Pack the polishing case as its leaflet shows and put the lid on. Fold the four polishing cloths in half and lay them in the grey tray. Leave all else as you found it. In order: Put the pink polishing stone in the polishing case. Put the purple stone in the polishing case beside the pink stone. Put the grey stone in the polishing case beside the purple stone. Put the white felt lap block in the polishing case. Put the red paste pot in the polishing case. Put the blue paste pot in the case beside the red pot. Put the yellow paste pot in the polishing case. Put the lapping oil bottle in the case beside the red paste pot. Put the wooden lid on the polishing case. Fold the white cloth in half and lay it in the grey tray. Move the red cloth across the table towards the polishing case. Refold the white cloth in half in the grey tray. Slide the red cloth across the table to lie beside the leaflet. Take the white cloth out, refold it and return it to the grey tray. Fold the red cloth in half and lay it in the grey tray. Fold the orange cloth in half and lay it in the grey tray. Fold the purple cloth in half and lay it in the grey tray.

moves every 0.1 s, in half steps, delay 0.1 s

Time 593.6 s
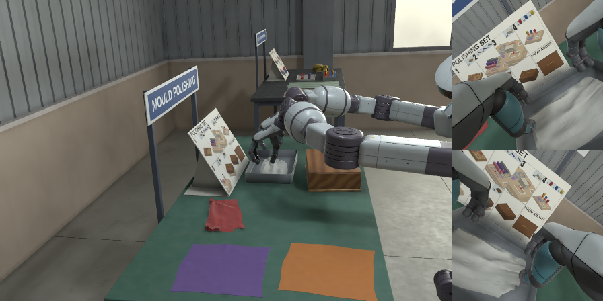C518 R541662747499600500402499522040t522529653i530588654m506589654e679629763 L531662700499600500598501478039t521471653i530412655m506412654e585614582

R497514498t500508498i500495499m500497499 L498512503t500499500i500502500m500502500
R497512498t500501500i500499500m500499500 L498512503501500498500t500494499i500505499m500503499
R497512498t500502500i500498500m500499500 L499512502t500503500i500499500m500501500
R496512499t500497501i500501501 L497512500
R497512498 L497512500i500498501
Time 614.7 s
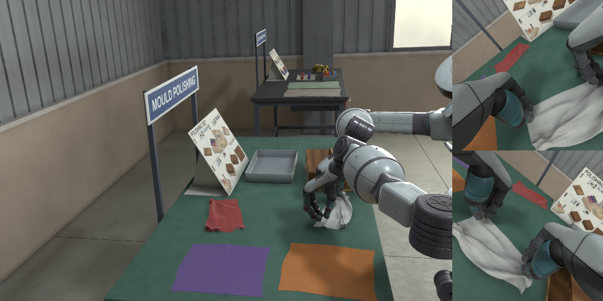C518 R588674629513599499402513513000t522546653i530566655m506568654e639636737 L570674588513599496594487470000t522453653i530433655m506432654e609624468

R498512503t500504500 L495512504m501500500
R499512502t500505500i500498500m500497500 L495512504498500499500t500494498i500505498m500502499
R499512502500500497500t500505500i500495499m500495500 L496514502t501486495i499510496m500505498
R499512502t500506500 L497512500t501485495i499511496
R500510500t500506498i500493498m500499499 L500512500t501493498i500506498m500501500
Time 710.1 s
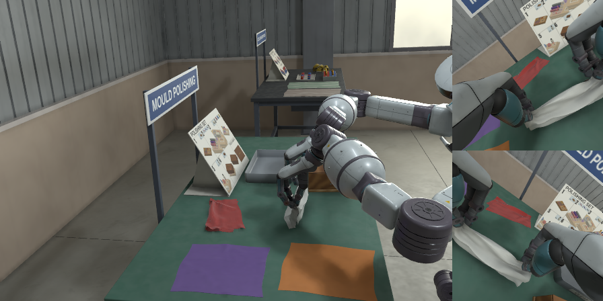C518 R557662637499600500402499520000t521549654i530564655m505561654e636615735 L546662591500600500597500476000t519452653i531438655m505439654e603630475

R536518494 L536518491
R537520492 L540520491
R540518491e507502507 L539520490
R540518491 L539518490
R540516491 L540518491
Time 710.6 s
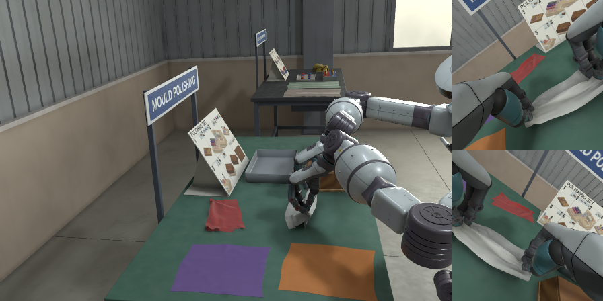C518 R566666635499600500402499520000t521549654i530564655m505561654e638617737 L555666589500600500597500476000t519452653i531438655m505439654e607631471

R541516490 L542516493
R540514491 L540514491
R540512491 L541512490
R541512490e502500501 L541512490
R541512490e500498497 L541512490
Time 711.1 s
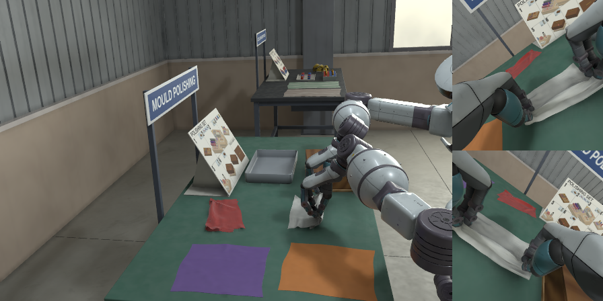C518 R576670633499600500402499520000t521549654i530564655m505561654e639619738 L566670586500600500597500477000t519452653i531438655m505439654e610633467

R543512491 L541512490
R543514491 L543514491e514498483
R540514491 L542514493
R540514491 L541512490
R540512491 L541512490
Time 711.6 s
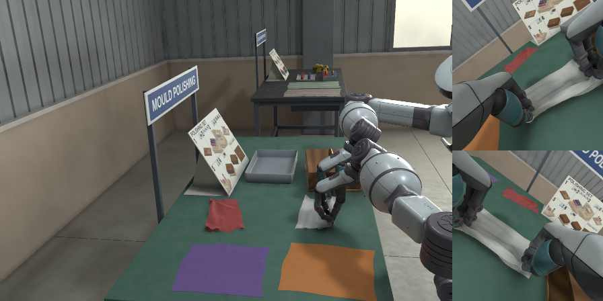C518 R587673630499600500402499520000t521549654i530564655m505561654e640620738 L576673584500600500597500476000t519452653i531438655m505439654e614633463

R536510491e496500495 L536512491
R530510492 L531510495
R522508496 L522508496
R517506497 L515506496
R508502499
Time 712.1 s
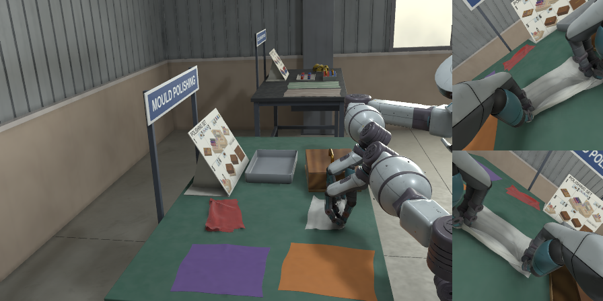C518 R594676629499600500402499520000t521549654i530564655m505561654e639621738 L584676582500600500597500477000t519452653i531438655m505439654e617634461

L503500500
hold
hold
Rt503526490i499484493m501492496 Lt505475491i498515494m501508496
Rt502516494i499492496m501499498 Lt504485494i498506497m501501498
Rt501499498i499506499m500511500 Lt503501498i499491500m501489499
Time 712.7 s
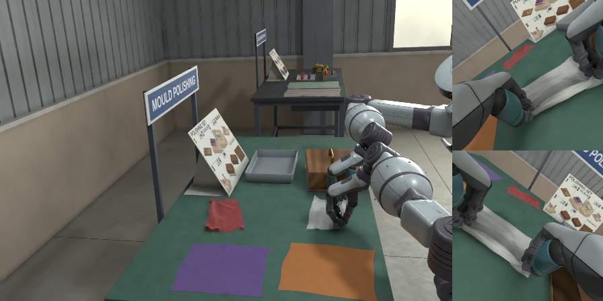C518 R595676628500600500402500520000t521549654i530564655m505561654e639621738 L585676582500600500597500477000t519452653i531438655m505439654e617634461

Rt500489500i499514500m500518501 Lt502510500i499485501m501482501
Rt500486500i500514500m500516500 Lt503512501i500482500m500483501
Rt500488501 Li500487500m500491501
Rt500495500i500503500m500502500 Lt500504500i500495500m500498500
Rt500499500
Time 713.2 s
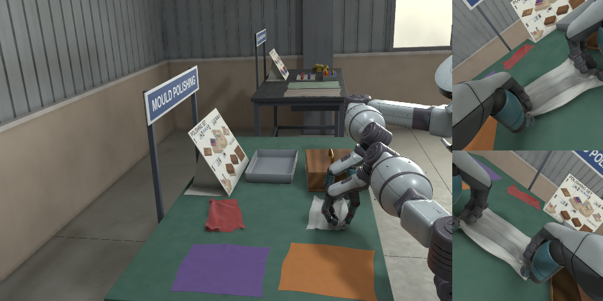C518 R595676628500600501402500520022t521537653i530580655m506579654e639621738 L585676582500600500597500476022t521463654i530421655m506420655e617634461

Ri500499500
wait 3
R500494500 L500492500
R497486500 L497484500
R492478501 L489476502500500497500
R483476503500500497500 L481476503498500496500
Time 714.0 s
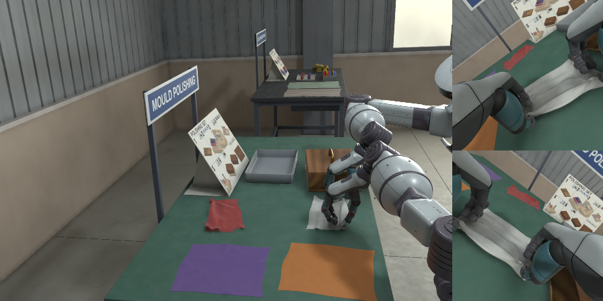C518 R595675628500600500402500520023t521536653i530579655m505579655e639620738 L584674582500600500597500476023t521464653i530420655m506421655e617634461

R471480507499500492500 L468482507497502493500e484484516
R460488509500498490500 L459490510499502492500
R458496507499498492500 L453496511499502492500
R463500508497498493500e501496498 L459500510499502492500
R471500507497500493500 L468498507
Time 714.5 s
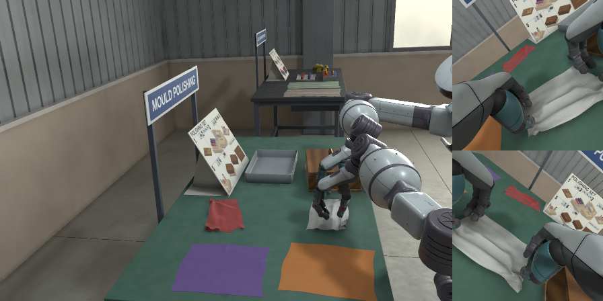C518 R588671630505600500402505519023t521536653i530579655m505579655e639618738 L577671584506600499597494475023t521464653i530420655m506421655e613631464

R479498505 L479498505500500497500
R489498502 L489498502
hold
hold
hold
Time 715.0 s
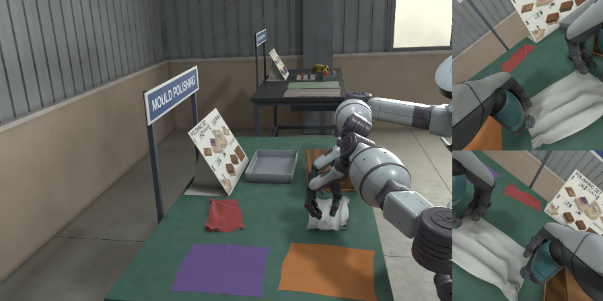C518 R583671631508600499402508519022t521536653i530579655m505579655e639618738 L572670585509600498596491475023t521464653i530420655m506421655e611632466

R497502500t500503500i500496500m500496500 L496502499t500496500i500505500m500504500
R492504501500498497500t500505500i500495500m500495500 L492504501500500497500t500494500i500507500m500506500
R486506502i500495500m500494500 L486506502i500507500m500506500
R483506503500500497500t500504500i500495500m500494500 L482508505500500497500t500495500i500507499m500506499
R481508503500500497500t500504500i500495500m500494500 L479510505500500497500t500496500i500507499m500506499
R478508504500500497500t500504500i500494500m500494500 L478510507500500497500t500496500i500506500m500505500
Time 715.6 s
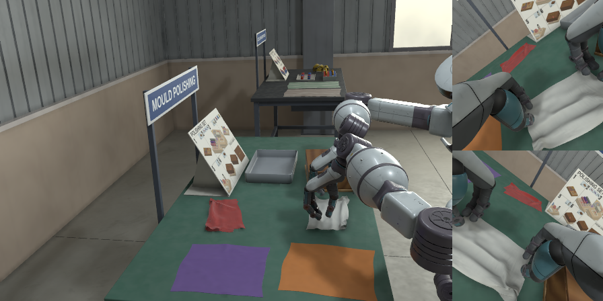C518 R581671631510599499402510518011t522541653i530573655m505572655e639619738 L569671585510599498596489475009t521458653i530429655m506428655e610632467

R477510506500500497500t500504500i500494500m500494500 L478510507500500497500t500496500i500505500m500504500
R478510504500500497500t500504500i500494500 L478510504498500496500t500496500m500504500e491498509
R481514503500500497500t500504500 L481512503t500495500
R483516503500500497500t500504500 L483516503t500499500m500499500
R489520502t500501500 L490520503t500493498i500505498m500502499
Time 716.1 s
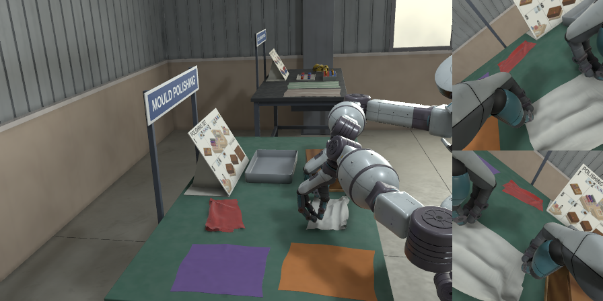C518 R576674632513599499402513518000t522547653i530565655m505565655e638620737 L564674587513599496596486475000t522452653i530435655m506435654e608633470

R494518501t500506498i500495498m500498499e500504500 L494520501501500498500t501486495i499510496m500505498
R500516500t501514495i499488496m501494497 L497516500t502484494i499511496
R500510500t502521491i499483493m501491496 L500510500500500500500t501493498i500506498m500501500
R500508500t503521491i499483493 L500506500t501499500i500502499m500498501
Lt501500500
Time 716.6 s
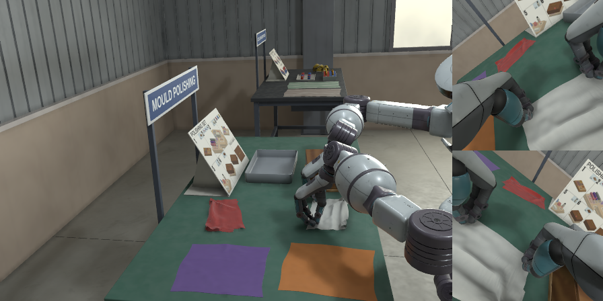C518 R574678633514599499403514518000t521551652i530563655m506560653e638622737 L563678587514599497596485475000t521449652i530436655m506438653e608635470

Lt501491496i499508497m500501499
Rt503520492 L500500500t503481493i499515495m501505498
Lt503478491i499517493m501506497
hold
R500502500 L500502500
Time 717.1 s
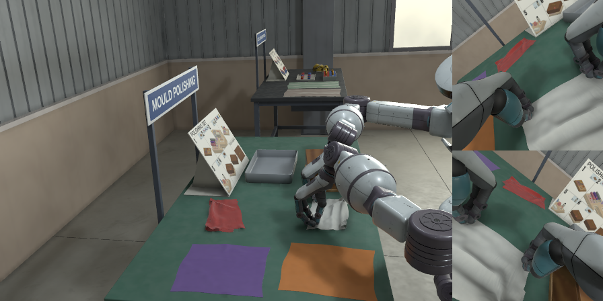C518 R574678633513599498403513518000t521551652i530562655m506559653e638622737 L563678587514599497596486475000t520448652i529437654m506438653e608635470

R500504500 L500504500
L500506500
hold
hold
Li500515494
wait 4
R496504499 L496506502
R489504502 L489506505
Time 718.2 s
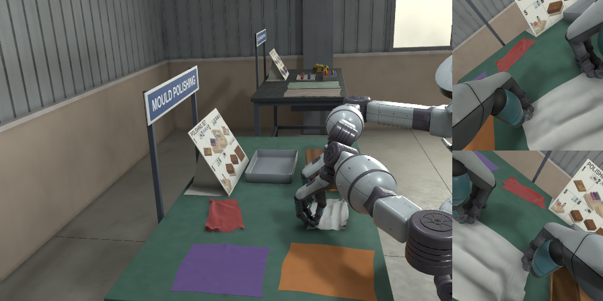C518 R574678633513599498403513518000t521551652i530562655m506559653e638622737 L563679587514599497596486475000t520448652i530438654m506438653e608635470

R481504503 L483504507
R471504507 L474504509
R463504508 L466504510m500504498
R458504512 L459504510
R452504513 L455504512
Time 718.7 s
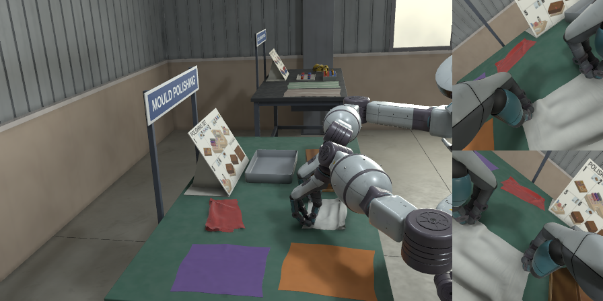C518 R570678633514599498403514518000t521551652i530562654m506559653e637623736 L558679588514599497596485475000t520448652i530439654m506438653e606635473

R449504513 L452504513
R449504513 L449504513
R448504515 L449504513
R448504515 L451506514
R448504515 L451504514
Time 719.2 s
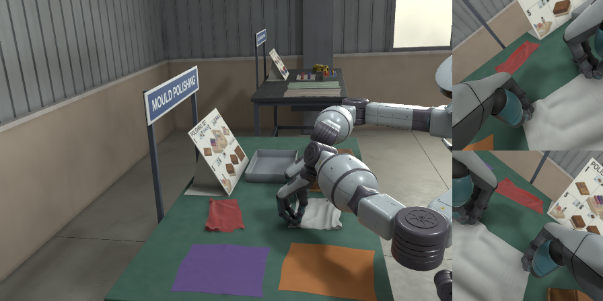C518 R558678636514599498403514518000t520551652i530562654m506559653e635624734 L547679591514599496596485475000t520448652i530439654m506439653e602637478

R449504513 L451504514
R449504513 L449506513
R450504516 L452506513
R450504516500502500500 L452506513
R448504515 L451506514
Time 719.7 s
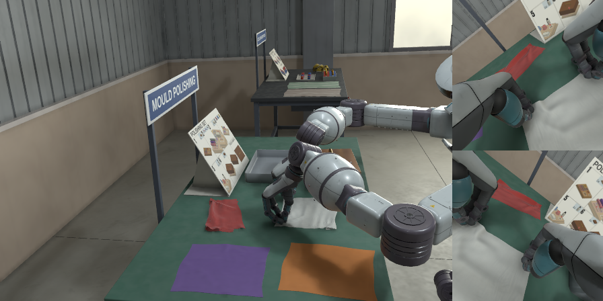C518 R546678640514599498403514518000t520551652i530562654m506559653e632625731 L535679595514599496596485475000t519448652i530439654m506439653e598638485

R448504515 L451506514
R447504517 L451506514
R450504516 L451506514
R451504514 L451506514
R454504514 L455506512
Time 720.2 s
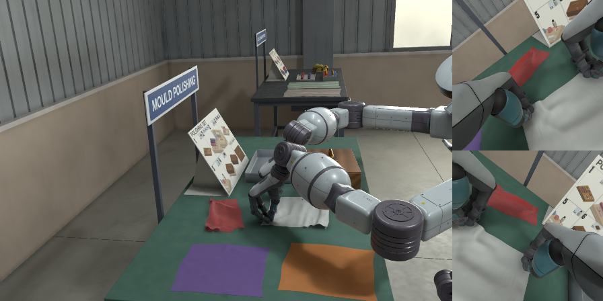C518 R534678643514599498403514518000t520551652i530562654m506559653e629626727 L524679598514599497596485475000t519448652i530439654m506439653e594638492

R458504515499500502500 L460506511
R465504512 L466506510
R473504508 L473506508
R479506505 L479504505
hold
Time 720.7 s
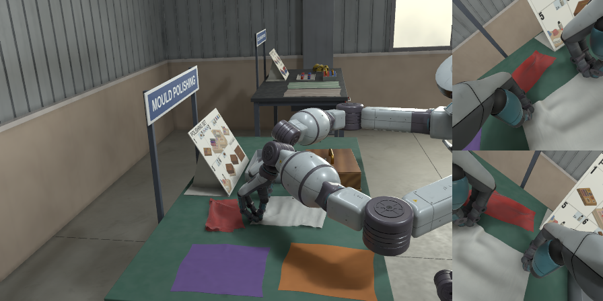C518 R525678646514599498403514518000t520551652i530562654m506559653e627627724 L515679601514599496596485475000t519448652i530439654m506439653e591638498

hold
L496504502
hold
R496504502
hold
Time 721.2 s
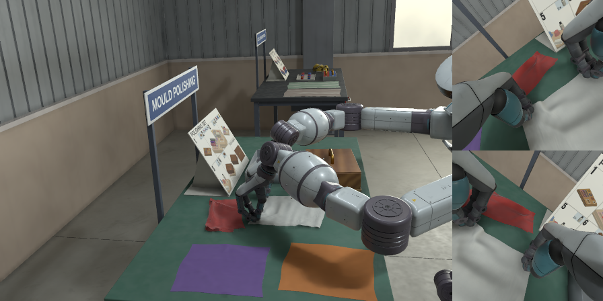C518 R524678646513599498403514518000t520551652i530562654m506559653e626627724 L514679601514599497596486475000t519448652i530439654m506439653e591639499

hold
R502498501i499486494m500496498 L500498500t505480492i499513494m500503498
R504490501t503508496i500498498m500505500 L504490498t504492496i499501498m500495500
R510478500t501488500i500514501m500517501 L511478498t502513500i500482502m500486501
R519470497500500503500t501475502i501527501m499523502 L519468497500500503500t501526502i500479500m500472503
R531468495502502504500i500520501m500524502 L530468492501498506500i500478501m500478502
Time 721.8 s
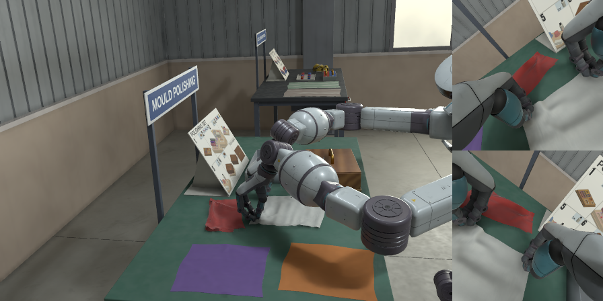C518 R525677646514599498403514518000t521550651i530566654m506566653e627626724 L515677601514599496596485475000t520449651i530434654m506433653e591638498

R539474493503502507500t500485501i500514499 L540474489503498507500t500515501i499486499m500487500
R545482492501502508500i499505499e518488523 L545484488503498507500
R549492493501502508500e524490529 L548492487501498508500
R551496494501502508500 L550494488501498508500i500499500e520494461
R551498494501502508500 L548496487501498508500
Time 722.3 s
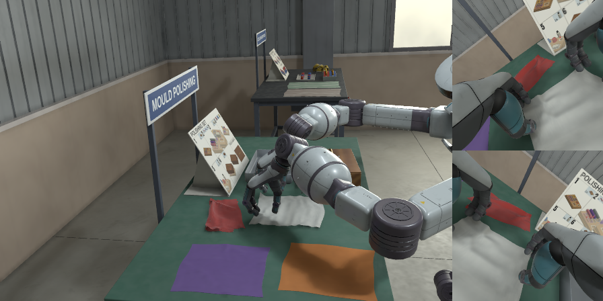C518 R534671645507600499402507520043t521526653i530589655m506589655e631623730 L524671598508600498597492477043t521473653i530411654m506410654e595637491

R549498493501502508500 L548496487501498508500
R547502492503500507500 L548502487503498507500
R542508493502500504500 L544508489501498506500
R536514494500500503500 L537514489500498503500
R528518495 L526518494
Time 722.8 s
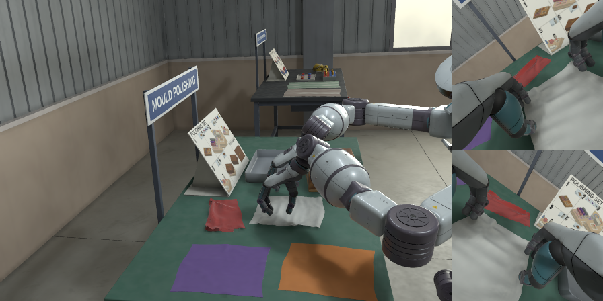C518 R546671643500600500402500521043t521526653i530589655m506590655e636625735 L536671595500600500598500478043t521474653i530410654m506410654e600637482

R519516497 L515516496
L508510499
R501504498e500494500 L503504500500500500500
L500500500
hold
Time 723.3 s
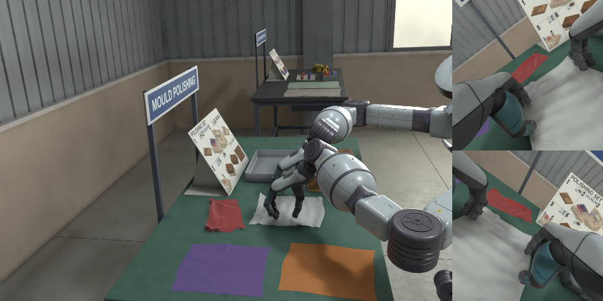C518 R550674642499600500402499521043t521526653i530589655m506590655e637626736 L540674594499600500598501479043t521474653i530410654m506410654e601639480

hold
hold
R500504500 L500506500
R500508500502502501500 L500510500
R501516498 L500516500
R501518498 L497516500
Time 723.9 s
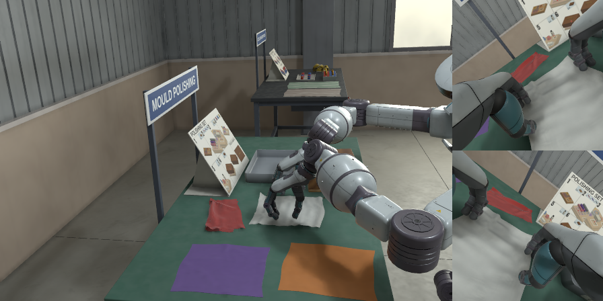C518 R550675642499600501402499521043t521526653i530589655m506590655e637626736 L540675594499600500598501479043t521474653i530410654m506410654e601639480

R501518498 L497516500
R500512500 L497512500
R500508500 L500508500
hold
hold
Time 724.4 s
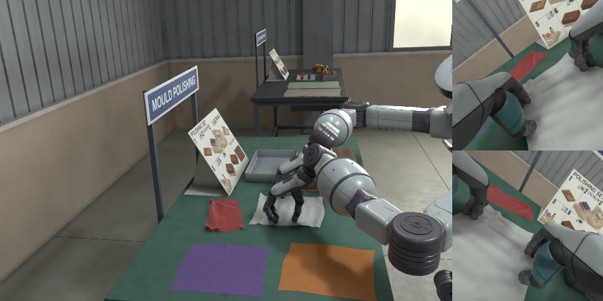C518 R550678642499600501402499522043t521526653i530589655m506590655e637628736 L539678595499600500598501479043t521474653i530410654m506410654e602641480

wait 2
R500502500 L500504500
R500504500 L500506500
R500506500 L500506500
R500508500 L500508500
hold
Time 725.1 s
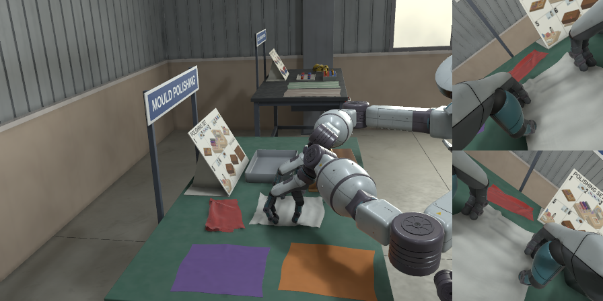C518 R550678642499600501402499522043t521526653i530589655m506590655e637628736 L539679594499600500598501479043t521474653i530410654m506410654e602641480

R500506500
hold
L500506500
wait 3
Rt500503500i500497500m500496499 Lt500497500i500503500m500503500
Rt500505500i500495500m500494499 Lt500496500i500504500m500504500
Ri500495500 Li500504500m500504500
Rt500505500i500495500m500495500 Lt500495500i500504500m500504500
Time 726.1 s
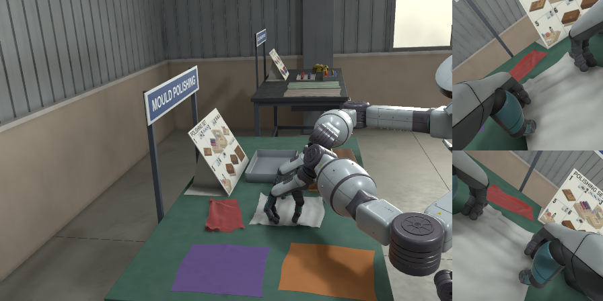C518 R550678642499600501402499522039t521528653i530587655m506586654e637628736 L540679594500600500598500479040t521473653i530413654m506412654e602641480

Rt500505500i500495500m500496501 L497508500i500504500m500504500
Rt500506500i500495500m500496501 Lt500495500i500504500m500504500
Rt500507500i500495500m500495500 Lt501494500i500504500m500504500
R496506502t500508500i500495500m500494500 Lt501493499i500504500m500504500
Rt500509499i500494500m500494500 L496506499t501492499i500504500m500504500
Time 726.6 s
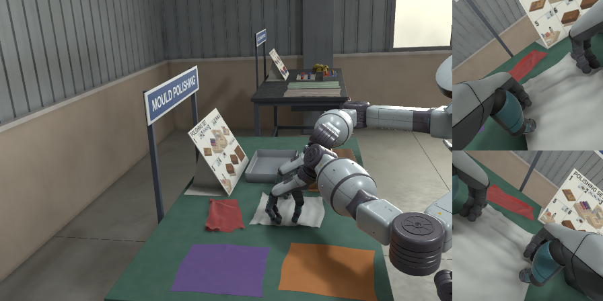C518 R551678642499600501402499522029t521529654i530579655m506579655e637628736 L540678595500600500598500479032t521471654i530419654m506419654e602641480

Rt500510499i500494500m500494500 Li500504500m500504500
Rt500510499i500494500m500494500 Lt500493500i500504500m500504500
Ri500494500m500494500 L497506500t500495500i500504500m500505500
R497506500t500509499i500494500m500494500 L497508500t500493500i500505500m500505500
Rt500509499i500494499m500494499 Lt500492499i500505500m500505500
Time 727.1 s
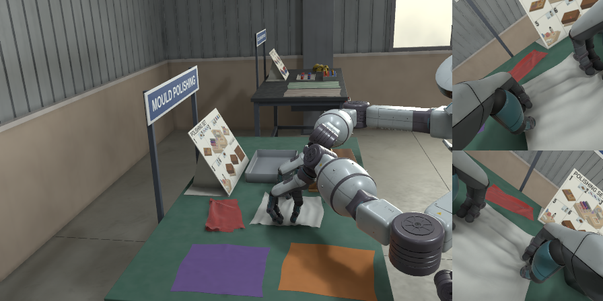C518 R551678642499600501402499522013t521537654i530570655m506569655e637628736 L540678594500600500598500479021t521466654i530425654m506425654e602641480

Rt500508499i500493499m500494499 Lt500491499i500505500m500505500
Rt501508499i500494499m500495499 L496508499t500490499i500505500m500505500
R496506502t501508499m500497500 Lt500490499i500505500m500505500
Rt501508499 L496506499t500490499i500505500m500505500
Rt501509499 Lt500491499i500506500m500505500
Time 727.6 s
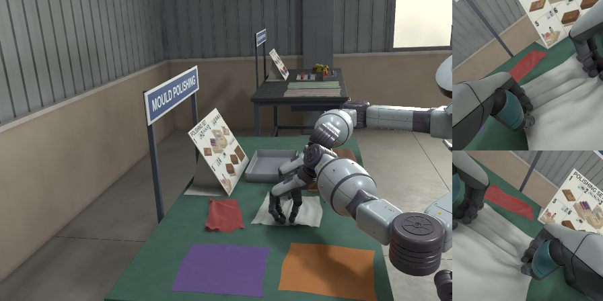C518 R551678642499600501402499522000t521543654i530562654m506561654e637628736 L540678594500600500598500479008t521461654i530433655m506433655e602641480

Rt500510499 L497508500t500491499i500506499m500505500
Rt500511499 Lt500493499i500504499
Rt501509498 Lt500493499
Rt501516495i500493498m500496498 Lt501492499
R496506502t502525491i499487495m501493497
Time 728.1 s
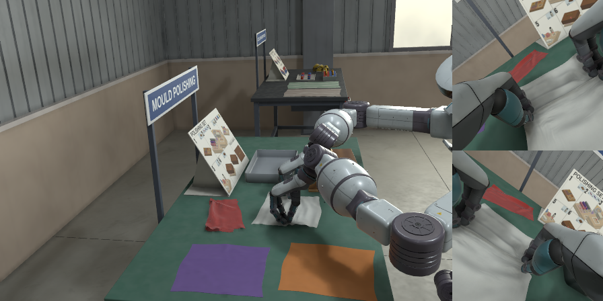C518 R551678642499600501402499522000t521545655i530564655m506562655e637628736 L540678594499600500598501479000t521453654i530438655m506438655e602641480

Rt503531488i499483493m501491496 Lt501494499i500501500
Lt501487496i500507498m500504498
R497506500 Lt502478492i499513495m500507497
Lt503473489i499517493m501508496
hold
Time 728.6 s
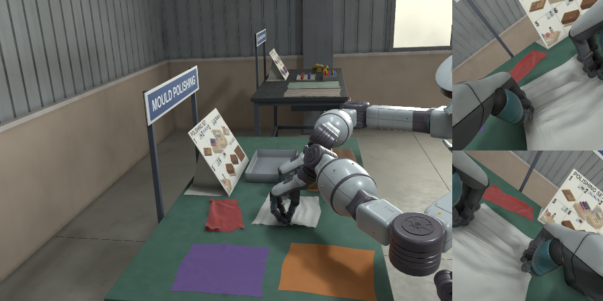C518 R550678642499600501402499522000t521546655i532562655m506560655e637628736 L540678595499600500598501479000t520449654i530438655m506441654e602641480

hold
Li494510495
L497502500
L497500500
L498498499i496514494
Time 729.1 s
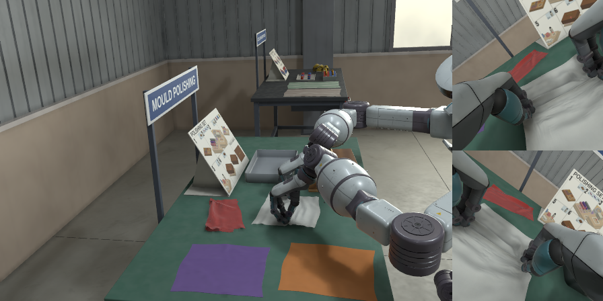C518 R550678642499600501402499522000t521547655i532562655m506560655e637628736 L540679595499600500598501479000t520447653i533440654m506441654e602642480

L498494499
L498490499
L497488500
L497490500
hold
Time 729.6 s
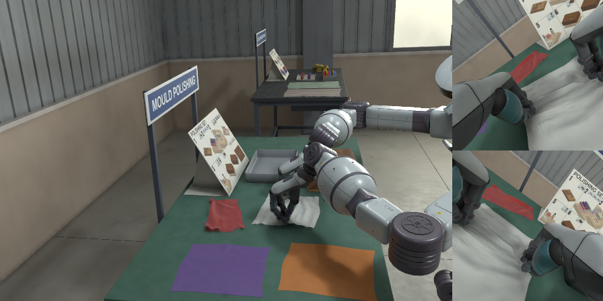C518 R550678642499600501402499522000t521547655i532562655m506560655e637628736 L539676594499600500598501479000t520446653i534441654m506441654e602641480

hold
L500500500
hold
Lt501502501i496495501m499495501
Lt501503501i497493502m499494501
Lt502509501i498490501m499490501
Lt503516500i500487500m500484501
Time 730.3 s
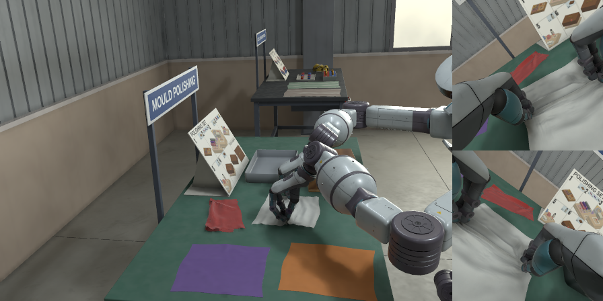C518 R550678642499600501402499522000t521547655i532562655m506560655e637628736 L539676594499600500598501479000t518449653i531438655m506436655e602641480

Lt502517500i500486499m500482500
Li499485500
hold
hold
Li500498500
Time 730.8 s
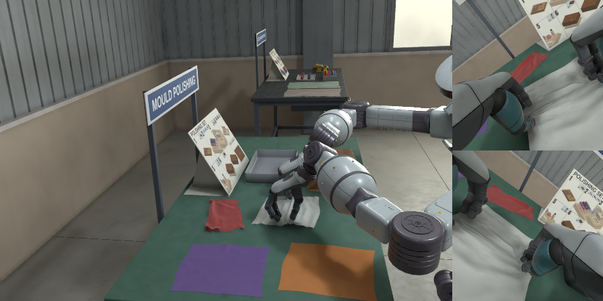C518 R550678642499600501402499522000t521547655i532562655m506560655e637628736 L539676594499600500598501479029t521467653i530418655m505417655e602641480

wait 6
L500502500
L503500500500500503500
L506500499501500506500
L508500499501500508500
L508500499501500508500
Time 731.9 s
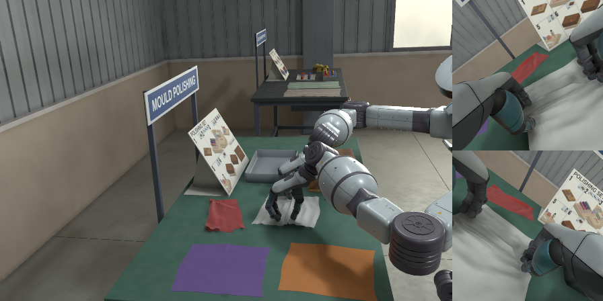C518 R550678642499600501402499522000t521547655i532562655m506560655e637628736 L540676594497600501598503479031t521467653i530417655m505416655e602641479

L510500497501500508500
L510500497501500508500
L510500497501500508500
L508500499501500508500
L508500499503500510500
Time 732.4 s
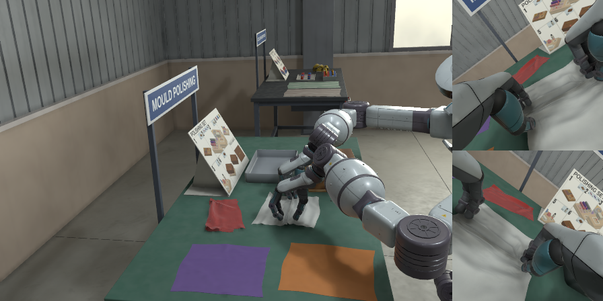C518 R550678642499600501402499522000t521547655i532562655m506560655e637628736 L542675594490599502597510479031t521467653i530417655m505416655e604642476

L508502499503500510500
L508504499501500508500
L508506499501500508500
L507508497501500508500
L506508499503500507500
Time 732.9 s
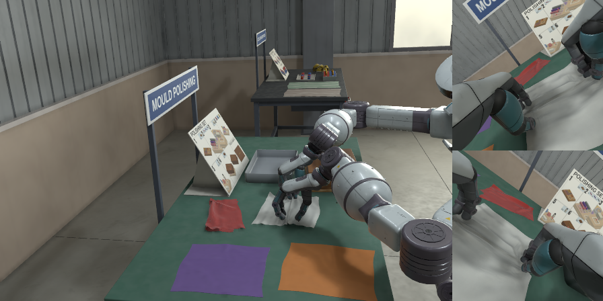C518 R550678642499600501402499522000t521547655i532562655m506560655e637628736 L544675593482598504596519479031t521467653i530417655m505416655e607643474

L503506500
L502504501500500503500
L500504500
hold
hold
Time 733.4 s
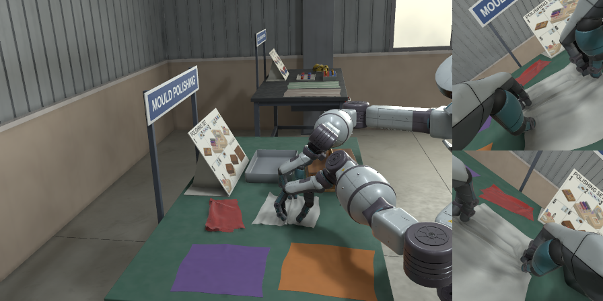C518 R550678642499600501402499522000t521547655i532562655m506560655e637628736 L545676593478597505595523479031t521467653i530417655m505416655e608645473

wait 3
L500504500
hold
L500506500
L497504500
L497506500
hold
hold
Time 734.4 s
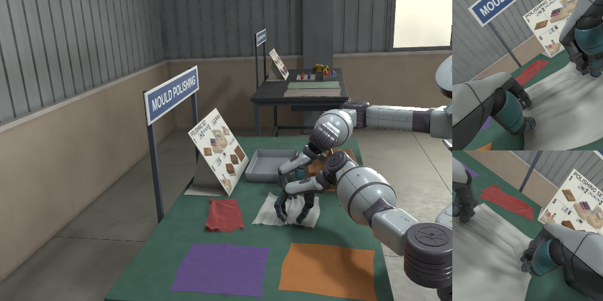C518 R550678642499600501402499522000t521547655i532562655m506560655e637628736 L545677593478597505595522479030t521467653i530417655m505416655e608645473

hold
L500504500
L503504500t501500500
L508504499
L514504498
L517502497
L517502497t500503501
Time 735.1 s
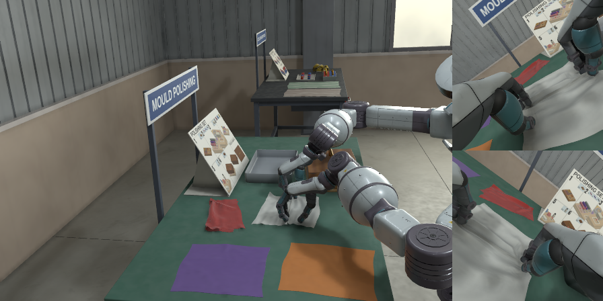C518 R550678642499600501402499522000t521547655i532562655m506560655e637628736 L547677593478597505595522479028t522465653i530417655m505416655e608645472

L515504496
L516504499t500504501
L514502498
L511502498t499507501
L507502497
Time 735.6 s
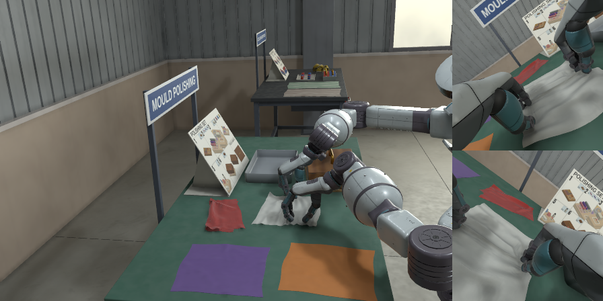C518 R550678642499600501402499522000t521547655i532562655m506560655e637628736 L551677592478597505595523479028t522464653i530417655m505416655e610645471

L503504500t499507501
hold
hold
L497498500500500497500t499507501
L497494500
L497488500499500494500t499507501
